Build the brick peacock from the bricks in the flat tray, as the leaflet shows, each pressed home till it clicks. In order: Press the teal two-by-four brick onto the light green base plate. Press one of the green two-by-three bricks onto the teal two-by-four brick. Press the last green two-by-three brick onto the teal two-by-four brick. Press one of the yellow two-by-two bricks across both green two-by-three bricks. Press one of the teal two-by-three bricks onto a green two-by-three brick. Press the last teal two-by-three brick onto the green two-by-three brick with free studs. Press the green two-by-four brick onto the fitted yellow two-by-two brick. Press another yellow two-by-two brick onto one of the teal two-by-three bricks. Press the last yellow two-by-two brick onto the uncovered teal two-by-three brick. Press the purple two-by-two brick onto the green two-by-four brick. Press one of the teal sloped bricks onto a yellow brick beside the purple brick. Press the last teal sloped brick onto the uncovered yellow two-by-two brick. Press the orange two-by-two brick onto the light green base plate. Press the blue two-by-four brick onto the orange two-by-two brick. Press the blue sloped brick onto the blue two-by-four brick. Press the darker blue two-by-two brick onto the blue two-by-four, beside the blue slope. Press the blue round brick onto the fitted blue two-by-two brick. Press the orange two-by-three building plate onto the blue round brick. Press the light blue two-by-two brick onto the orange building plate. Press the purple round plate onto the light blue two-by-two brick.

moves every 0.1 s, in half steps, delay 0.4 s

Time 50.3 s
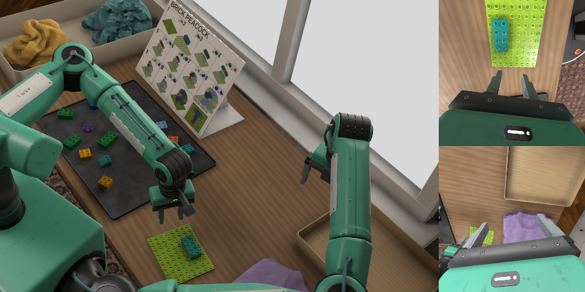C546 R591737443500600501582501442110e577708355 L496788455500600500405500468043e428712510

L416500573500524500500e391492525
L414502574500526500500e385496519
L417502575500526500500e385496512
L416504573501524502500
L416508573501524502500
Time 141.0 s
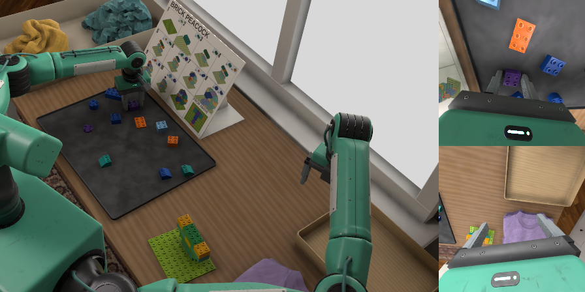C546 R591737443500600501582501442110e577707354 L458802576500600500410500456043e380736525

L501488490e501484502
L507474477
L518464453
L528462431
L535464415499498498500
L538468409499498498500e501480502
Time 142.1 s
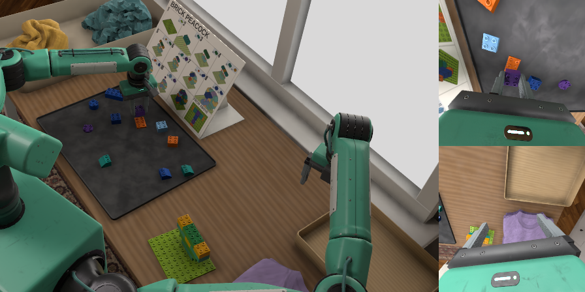C546 R591737443500600501582501442110e577708354 L466791557500600500411500455030e377731526

L540482405e538490497
L537484404e543482497
L539484403500498500500
L539488403
L539486403
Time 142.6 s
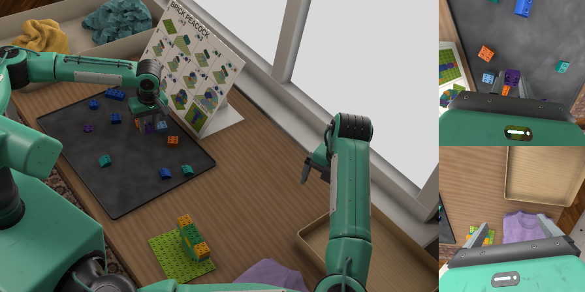C546 R591737443500600501582501442110e577708354 L476785531501600500411501454030e382730525

L537488404497498499500
L539488403
L539490403e567486482
L539490403e567484480
L539490403500498500500
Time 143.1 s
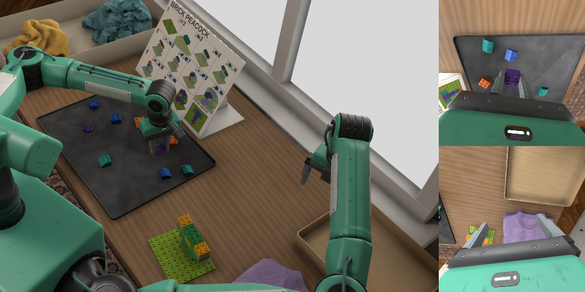C546 R592737443500600501582501442110e577708354 L487781505500600500412500453030e395728524

L539492403
L537494404499498498500
L539494403
L539496403499498498500
L538500401
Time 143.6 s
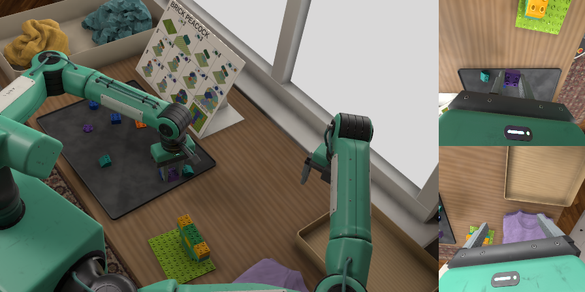C546 R592737443500600501582501442110e577708354 L498778479500600500413500451030e413726519

L537504407e568490454
L533508416e564492451
L523512441
L511514465
L502512485499498498500
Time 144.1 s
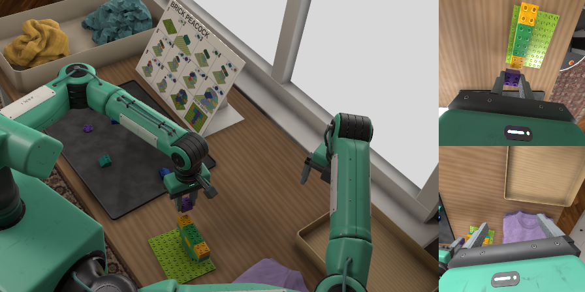C546 R592737443500600501582501442110e577708355 L508777453500600499413500450030e433727508

hold
L499502498
hold
hold
hold
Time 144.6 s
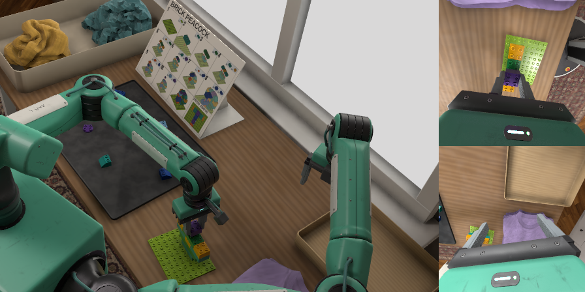C546 R591737443500600501582501442110e577707355 L514779439500600499414500449030e443727500

hold
hold
L496502500
hold
hold
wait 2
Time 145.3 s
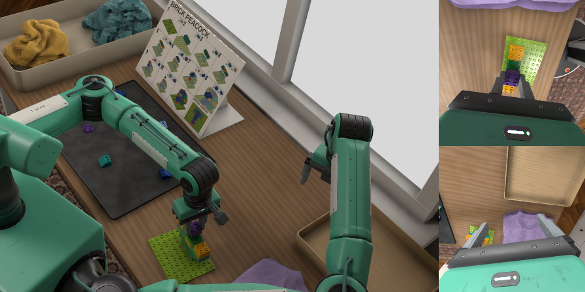C546 R592737443500600501582501442110e577707355 L514779439501600499414500449030e443727500

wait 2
L499506498501500502500
L500512496
L498514497
L497512499
L497512499
L497514499
L497520499
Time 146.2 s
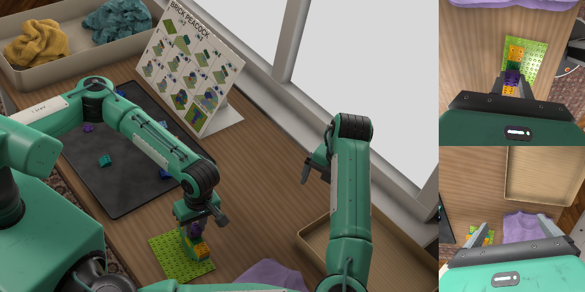C546 R592737443500600501582501442110e577707355 L514781438500600499414499449030e443728499

L497524499
L497522499
hold
hold
L497512499
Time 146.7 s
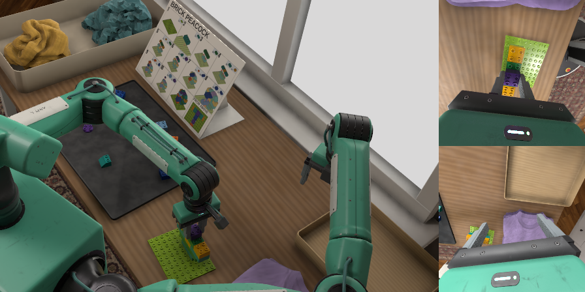C546 R591737443500600501582501442110e577707355 L514782438500600500414500449030e443729499

L497504499
L497502499
L497502499500500500513
hold
hold
hold
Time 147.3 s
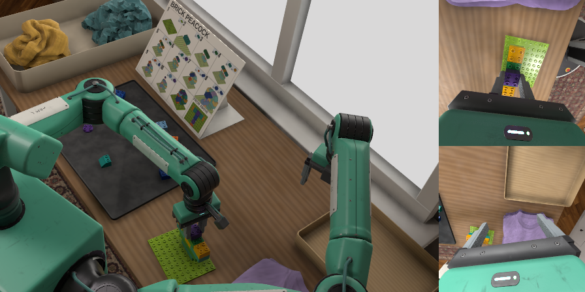C546 R592737443499600501582501442110e577708355 L514782438500600499414499449030e443729499

L497498499
L497482499
L498464501500498500500
L497444507500488500500
L497432511500476500500
L495424519500470500500e491452508
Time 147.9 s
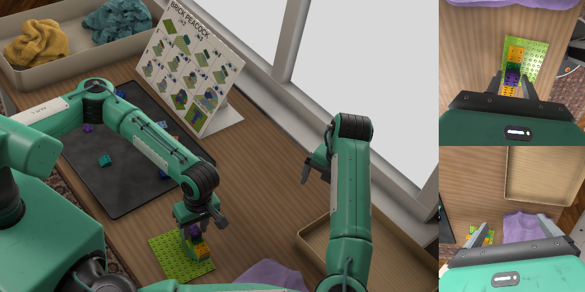C546 R592737443500600501582501442110e577707355 L514782438499600499414499449043e443729499

L493426528500466500500e486450511
L491432543500464500500e479454515
L490444556500464500500
L489460570500464500500
L487478578500464500500
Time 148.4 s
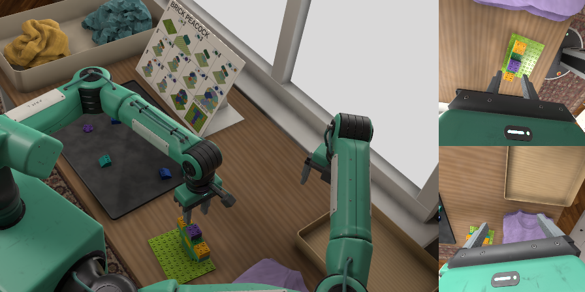C546 R592737443500600501582501442110e577708355 L514765441499600499424499435043e442721500

L487498581500464500500
L485512582500464500500
L486524579502464499500
L486532577502464499500
L486538572500464500500
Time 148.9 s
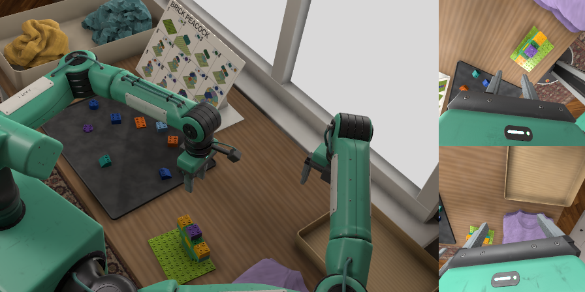C546 R592737443500600501582501442110e577708355 L512753459500600499450499413043e434714506

L487542571500464500500e467510518
L488548568500464500500
L487552567502464499500
L488556564502464499500
L488558561500464500500
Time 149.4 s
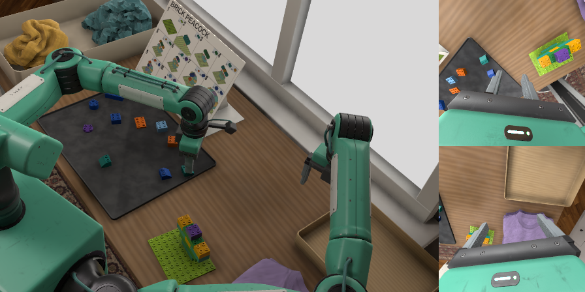C546 R592737443500600501582501442110e577708355 L509761480500600499482499402043e423718513

L490562556500466500500
L489566551502466499500
L491566543502466499500
L492566533500470500500e497526499
L496554521500482500500e499514498
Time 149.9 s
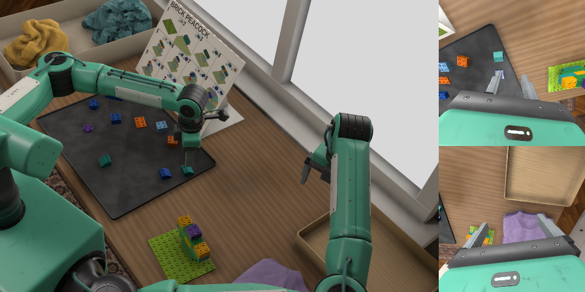C546 R591737443500600501582501442110e577708355 L507775497500600499516499401043e416725517

L496540509500492500500e499510498
L497520502e503510498
L496508500e502502499
hold
hold
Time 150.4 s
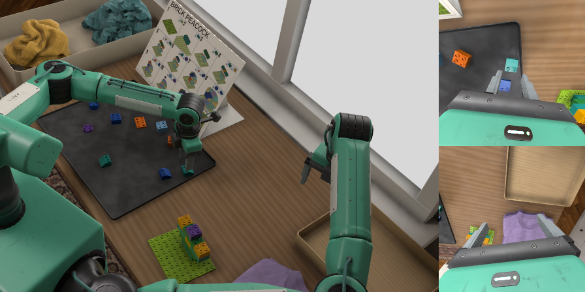C546 R592737443500600501582501442110e577708354 L506791507500600499539499408043e413733518

hold
L500502500502500499491
hold
hold
hold
L497502499
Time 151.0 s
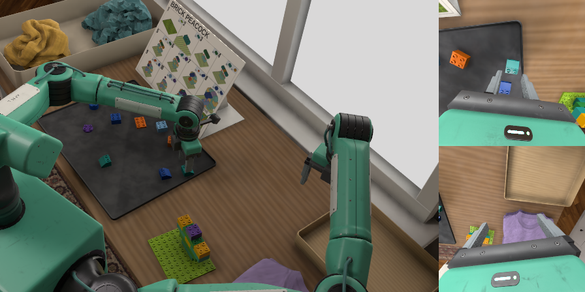C546 R592737443500600501582501442110e577707354 L506793507500600499540499408043e413734518

L497512499
L496522500500498500500
L498524501
L498522501
L497514499
L497506499
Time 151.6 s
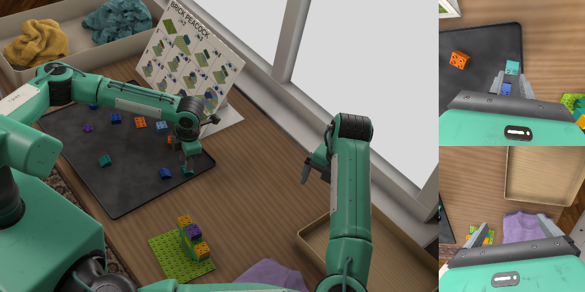C546 R592737443500600501582501442110e577707354 L506794507500600500540500408034e413735518

hold
hold
L497500499500500500466
hold
hold
hold
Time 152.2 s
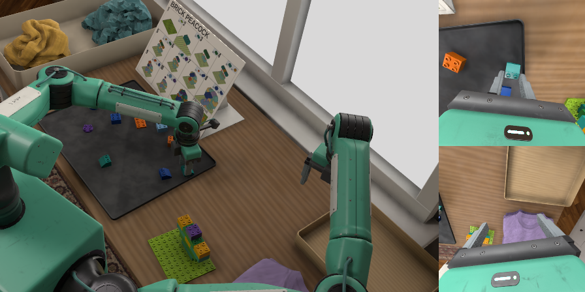C546 R592737443500600501582501442110e577707354 L506798507500600500541500409034e413737517

L498492497
L499476494
L501462486499506498500
L502454473500518500500
L504454460500528500500
L507456451500534500500
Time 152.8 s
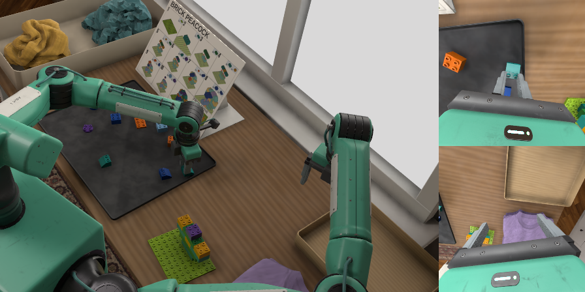C546 R592737443500600501582501442110e577707354 L506798507500600500541500409024e413737517

L507460446500536500500
L508464444500536500500e525470491
L506470442500536500500
L508472441500536500500
L507476439498536501500
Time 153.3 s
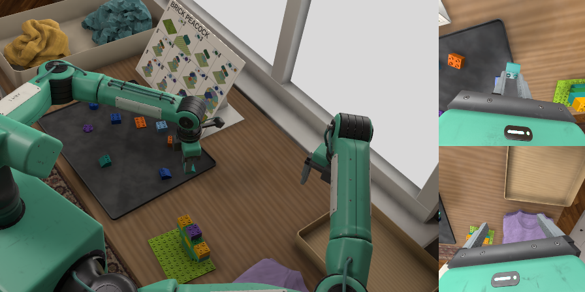C546 R592737443500600501582501442110e577707354 L507786499500600500523500403024e415732517

L507478439498536501500
L508478436500536500500
L508478436499536498500
L508480436499536498500
L508484436500536500500
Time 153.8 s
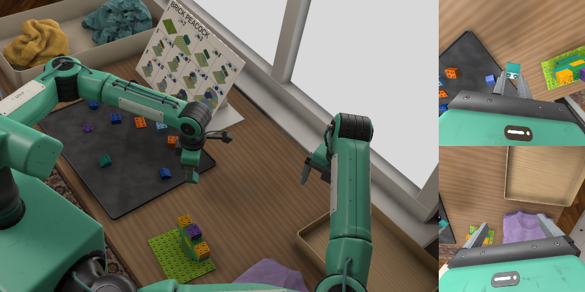C546 R592737443500600501582501442110e577708354 L509778483500600500489500401024e421726515

L509486435500536500500
L509486435500536500500
L508488436500536500500e536484475
L508490436500536500500e534482475
L508492434499536498500
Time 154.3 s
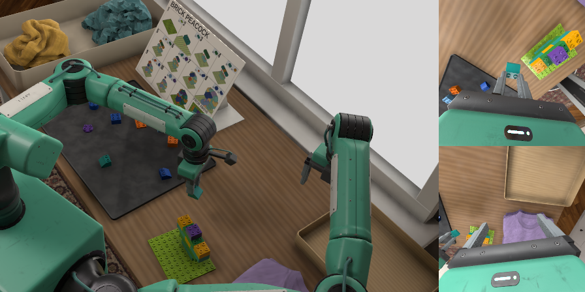C546 R591737443500600501582501442110e577708355 L512772466500600499457500410024e429724510

L508496434499536498500
L508498436500534500500
L507502439500532500500
L505508447500526500500
L503516463
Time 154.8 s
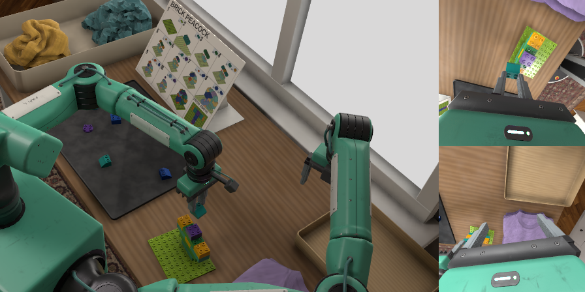C546 R591737443500600501582501442110e577707354 L515769449500600499429499430024e439722503

L501516478
L499510491499500498500
L499504498
L497502499
hold
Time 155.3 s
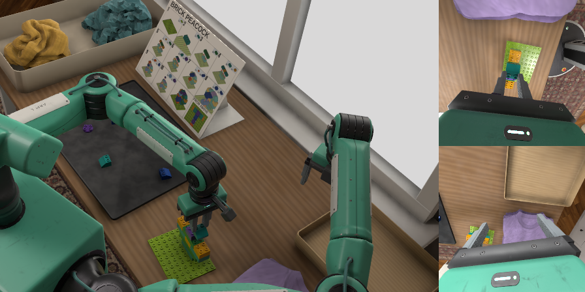C546 R592737443500600501582501442110e577707354 L517770434500600499414499449024e447722496

hold
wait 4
L497506499
L497512502
L497520502
L496524500
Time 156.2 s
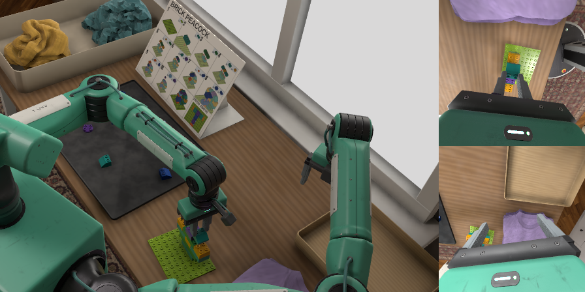C546 R592737443500600501582501442110e577707354 L517771433500600499414500449024e447723495

L496522500
L497516502
L497512502
L497510499
L497512499
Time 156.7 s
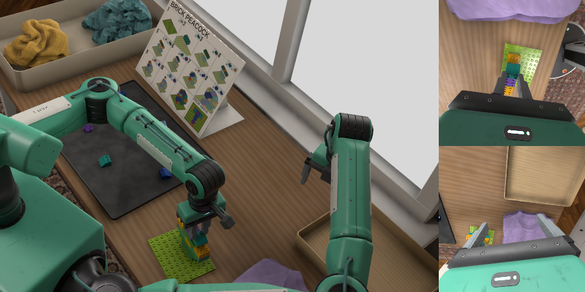C546 R592737443500600501582501442110e577707354 L517776433500600499414499449024e447725496

L497514499
L497518499
L497522499
L497520499
hold
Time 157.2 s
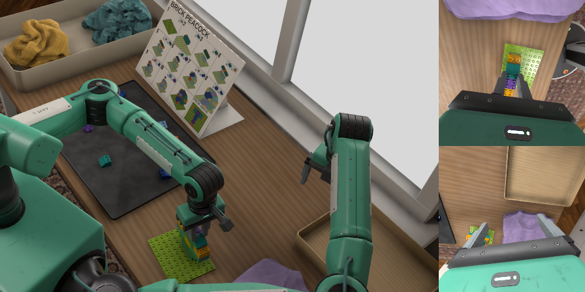C546 R591737443500600501582501442110e577707354 L517778434500600499414500449024e447727496

hold
L497510499
L497504499
L497502499
L497502499500502500519
hold
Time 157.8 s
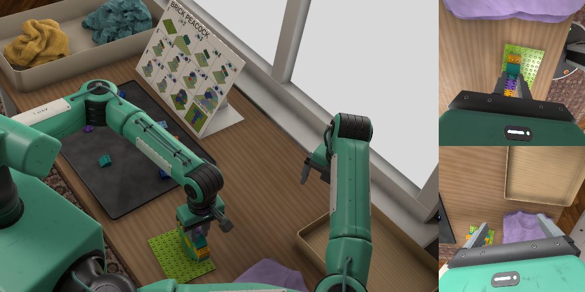C546 R591737443500600501582501442110e577707355 L517779434501600499414500449024e447728496

hold
hold
L497498502
L487490510
L478482521500498500500e483480518
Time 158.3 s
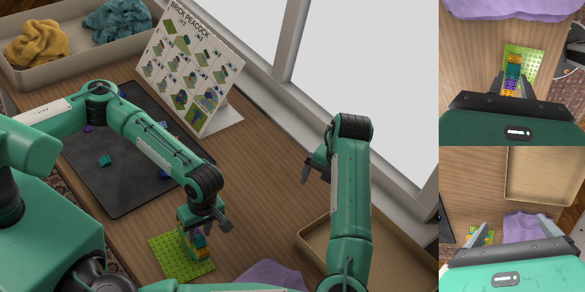C546 R592737443500600501582501442110e577707355 L517779433501600499413500450043e447728496

Re500502507 L462484538500486500500e465480535
L447492551500474500500
L438500559500466500500
L437500562500464500500
L437506562500464500500
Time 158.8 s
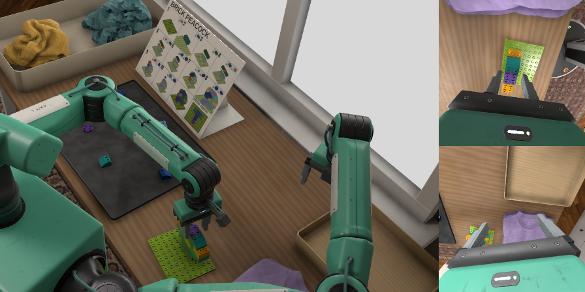C546 R592737443500600501582501442110e577707354 L514776437500600499414500448043e444726498

L439508561500464500500
L439510561500464500500e427498538
L439512561501462502500e424494537
L439514561501462502500
L437516562498464501500
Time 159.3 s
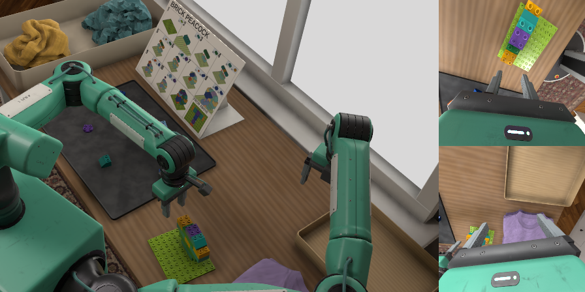C546 R591737443500600501582501442110e577708355 L498776453501600499435500424043e427726511

L439512561500464500500
L438516559500464500500
L439516561500464500500
L439516561501464502500
L439518561501464502500e419498510
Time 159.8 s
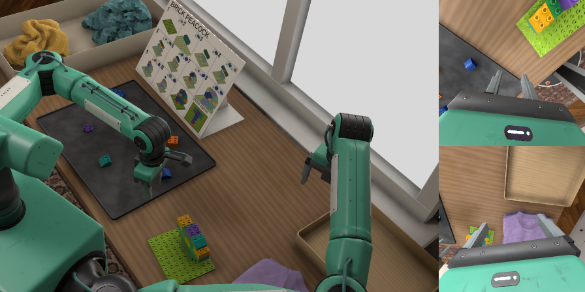C546 R592737443500600501582501442110e577708355 L483779470501600499465499406043e406728521

L439520561500464500500e419496505
L437522562500462500500e415496503
L438522559500462500500e423502498
L441522560500464500500
L442524559500464500500
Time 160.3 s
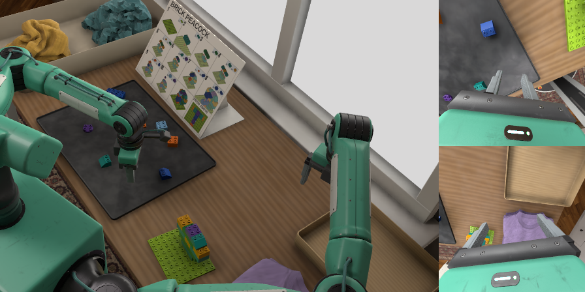C546 R592737443499600501582501442110e577708355 L467783487501600500498500400043e384730525

L443526556500466500500
L447528551501468502500
L462526538501480502500
L476522522
L487514510500498500500
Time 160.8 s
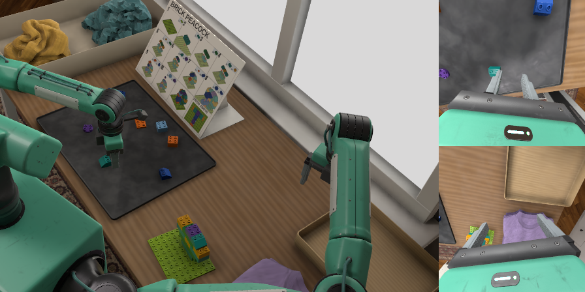C546 R591737443500600501582501442110e577708355 L451789503501600499532499405043e362732525

L495508503
hold
hold
hold
hold
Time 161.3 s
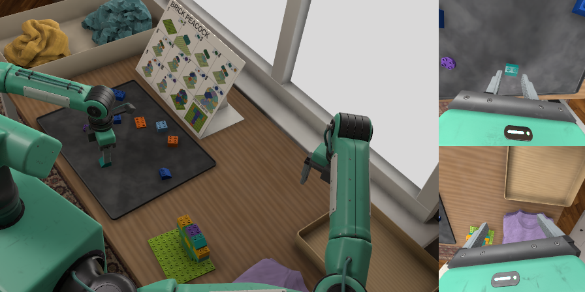C546 R591737443500600501582501442110e577708355 L444794511500600499544499410043e352734522

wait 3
L499516498
L499532498500498500500
L499538498
L499532498e506502501
L499520498
hold
hold
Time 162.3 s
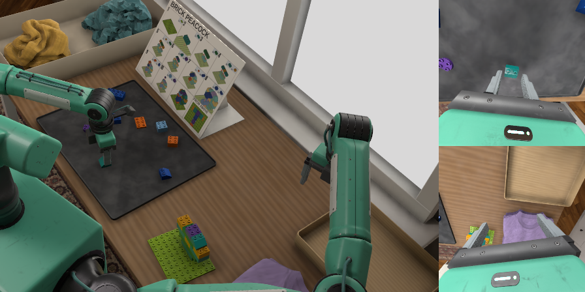C546 R591737443500600501582501442110e577708355 L444798511500600499544500410043e352735522

L500502500500500500460
L500502500500500500460
L499502498500500500467
hold
L499498498
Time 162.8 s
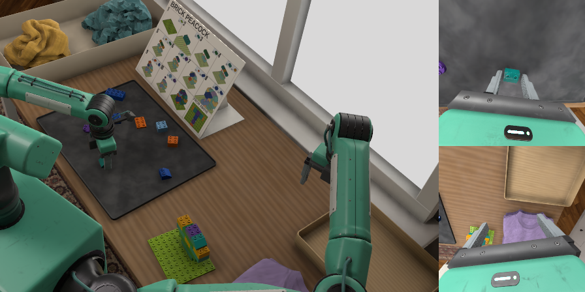C546 R591737443500600501582501442110e577708355 L444802511500600499545500410043e352736522

L503486493
L510470486502502499500
L524460474502512499500
L536458464500524500500
L545462456498534501500
L549466451500536500500
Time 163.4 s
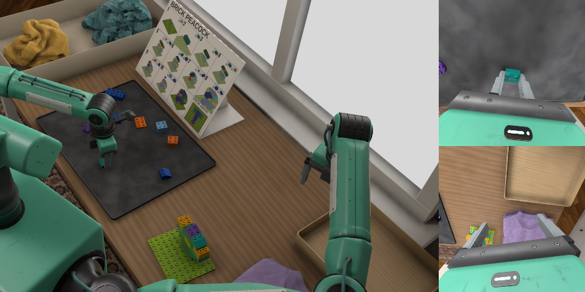C546 R591737443500600501582501442110e577708355 L445801510500600499545499411030e353736523

L548470449500536500500
L550470448499538498500e571480505
L552472447499538498500e575476503
L552476447500536500500
L550478448500536500500
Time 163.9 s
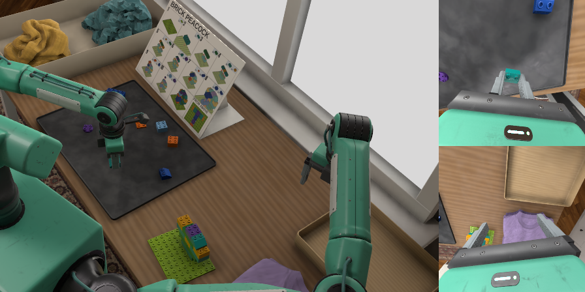C546 R591737443500600501582501442110e577708355 L455790500500600500523500403030e365733525

L552478447500536500500
L552480447499536498500
L552480447499536498500
L552482447502536499500
L554484446502538499500
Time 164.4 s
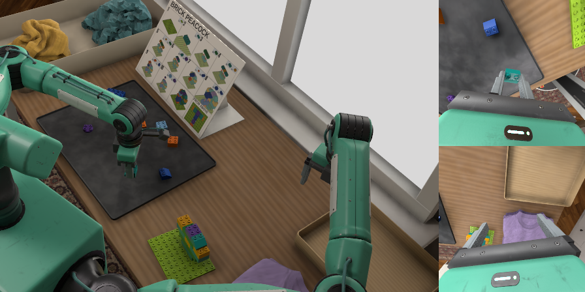C546 R592737443500600501582501442110e577708355 L469783486500600500488499401030e384729525

L554484446500538500500
L554484446499536498500
L554486446499536498500e572478472
Re500494507 L552488444500536500500e573480469
L552490444502536499500
